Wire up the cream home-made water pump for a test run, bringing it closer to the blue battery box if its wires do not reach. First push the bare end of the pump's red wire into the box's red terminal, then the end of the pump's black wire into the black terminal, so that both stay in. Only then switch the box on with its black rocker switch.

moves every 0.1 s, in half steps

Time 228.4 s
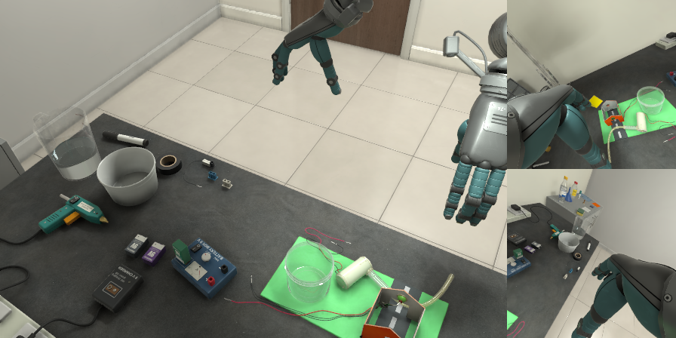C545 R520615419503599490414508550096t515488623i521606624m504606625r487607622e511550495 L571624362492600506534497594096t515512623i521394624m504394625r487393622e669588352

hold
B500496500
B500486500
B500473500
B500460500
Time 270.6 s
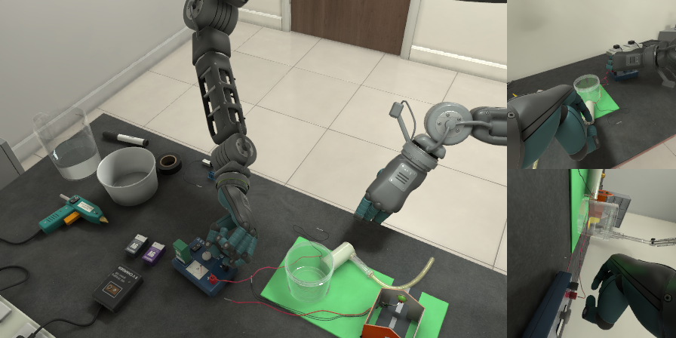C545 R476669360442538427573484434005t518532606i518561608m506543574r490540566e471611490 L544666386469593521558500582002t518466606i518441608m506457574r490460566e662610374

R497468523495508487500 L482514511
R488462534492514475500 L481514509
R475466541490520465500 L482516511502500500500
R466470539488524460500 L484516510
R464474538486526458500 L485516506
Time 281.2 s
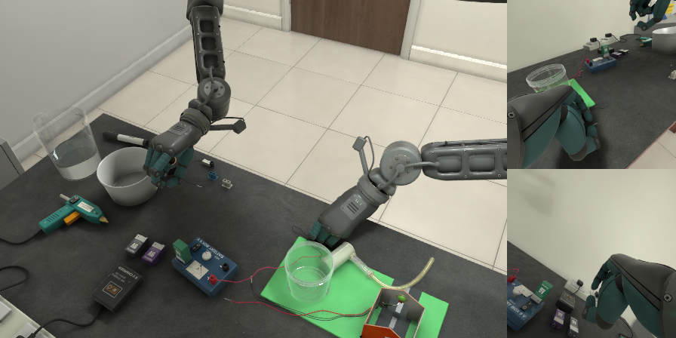C545 R449655394465574443461433437005t518532606i518561608m506543574r490540566e469600520 L527686389474593527572500570002t518466606i519440607m507457574r490460566e644617376

hold
L500504502
L500504500
L500506500
L500506500
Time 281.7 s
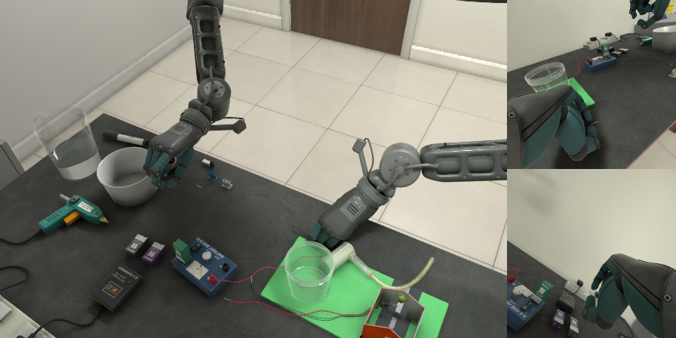C545 R449655394465574443461433437005t518532606i518561608m506543574r490540566e469600520 L527687390474593527572500570002t518466606i519440607m507457574r490460566e644617376

L500500500
Lt500500501
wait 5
L500502500t499499500
hold
hold
Lt500496500i500504500
L500504500
Li500504500
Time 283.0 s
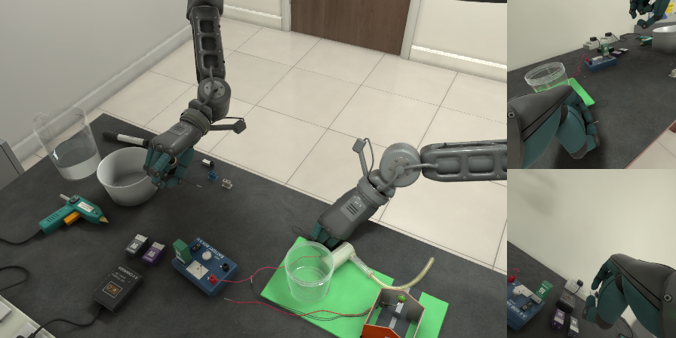C545 R449655394465574443461433437005t518532606i518561608m506543574r490540566e469600520 L527687390474593527572500570000t518462606i519443608m507457574r490460566e644617376

Li500504500
Li500504500
Lt499503500i500504500
Lt500499499i501502499r500500499
Lt500496498i501505498m500500497r500500497
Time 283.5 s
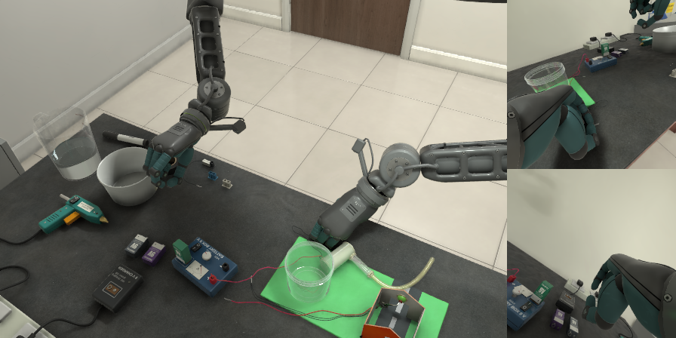C545 R449655394465574443461433437005t518532606i518561608m506543574r490540566e469600520 L527687389474593527572500570000t518462605i519448607m507457574r490460566e644618376

Lt500492496i501506496
Lm500500497r500500497
Li501506497m500500497r500500497
Lt501493497m500500497
Lm500500497r500500497
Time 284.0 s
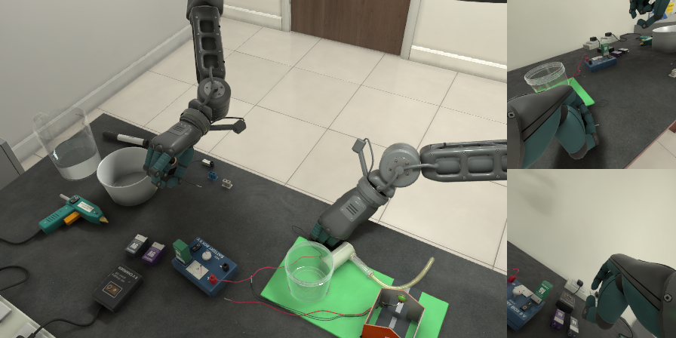C545 R449655394465574443461433437005t518532606i518561608m506543574r490540566e469600520 L527687390474593527572500570000t518461605i519449607m507457569r490460561e644618376

Lm500500497r500499497
hold
Lm500500497r500499498
hold
Lm500499497r500499498
hold
L500500500
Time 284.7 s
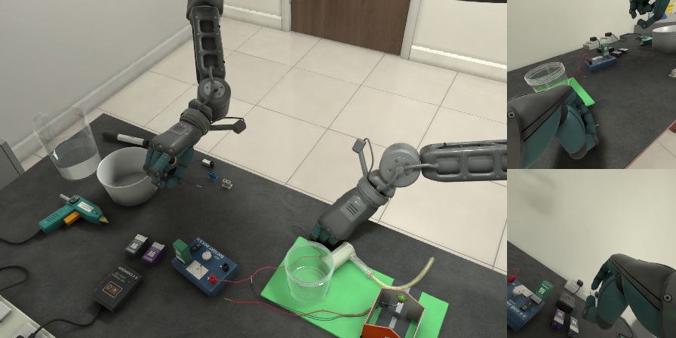C545 R449655394465574443461433437005t518532606i518561608m506543574r490540566e469600520 L527687390474593527572500570000t518461605i519449607m507456563r490458556e644618376

L500496500
L500492500t501494497m500499499r500499499
L498486500t501496499i501504498
L498482500t500497499i500503498m500500501r500500501
L500480500
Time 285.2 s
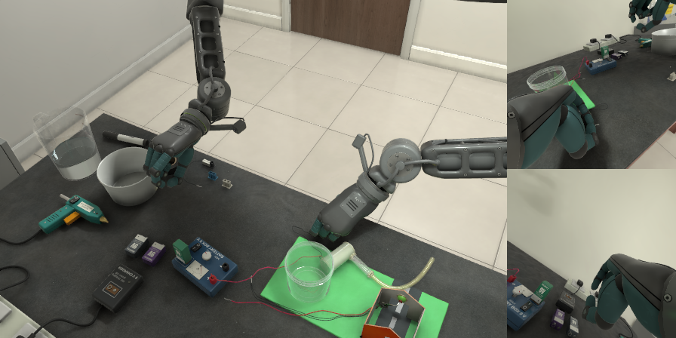C545 R449655394465574443461433437005t518532606i518561608m506543574r490540566e469600520 L527684390474593527572500570000t518461606i519449608m507455563r490457556e644617376

L502484500i501503498m500501502
Lr500500501
hold
hold
Lt500496498i500503498
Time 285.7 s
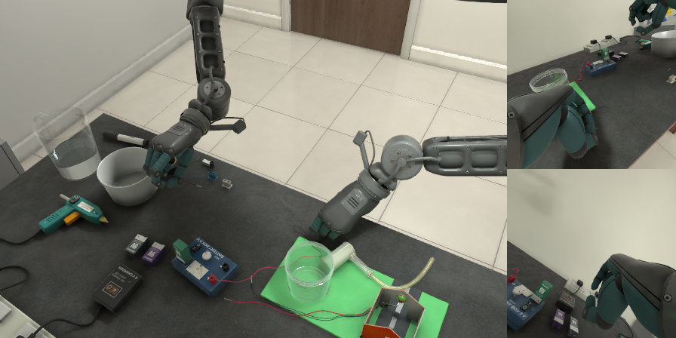C545 R449655394465574443461433436005t518532606i518561608m506543574r490540566e469600520 L527683390474593527572500570000t517460606i520449607m507456564r490457557e645617375

Li500504498
Lt501495498m500499499r500500499
Li501505498
L506500499498500500500t501496498i501503498m499500500
L516500500492498502500t501500499i500498499m499499503r500501504
L527500500490498502500t500504500i499493500m500500506r500501505
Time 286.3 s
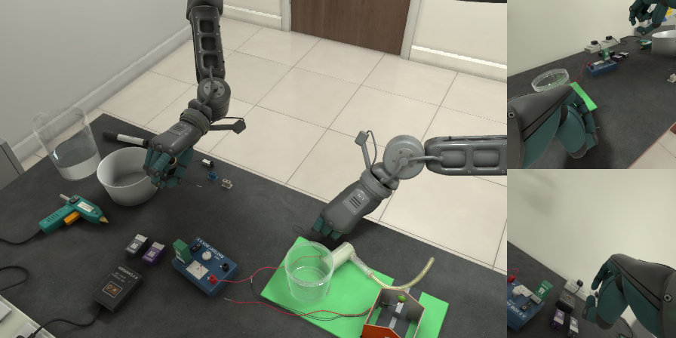C545 R449655394465574443461433437005t518532606i518561608m506543574r490540566e469600520 L528683389473593524571502570000t518460606i520449607m506455564r490458557e646617376

L529500501491498504500t500506501i499492501m500502508r500501505
L520500499493498504500i499494501m500501506r500501506
Lm500501504
Lm500500502
Lm500500502
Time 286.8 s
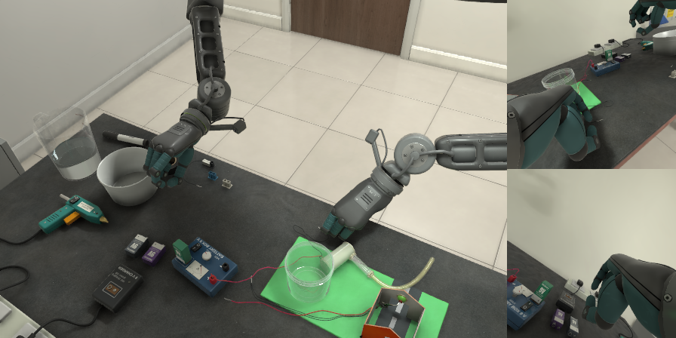C545 R449655394465574443461433436005t518532606i518561608m506543574r490540566e469600520 L533683389471594519570507571002t518466607i518441608m506456573r490459565e651617378

hold
L498502500
L494504499500502500500
L490504500500504500500
L489504498500504500500
L489506498500506500500
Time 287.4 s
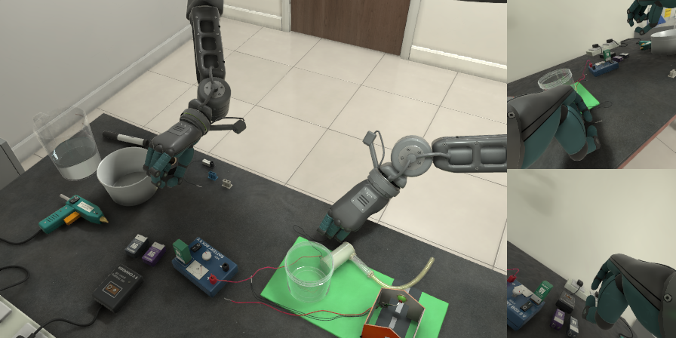C545 R449655394465574443461433437005t518532606i518561608m506543574r490540566e469600520 L531683389471594520572507569003t518466607i518440608m506456574r490459566e649617378

L490506500500506500500
L490506500500506500500
L490506500500506500500
L491506498500506500500
L493506498500506500500
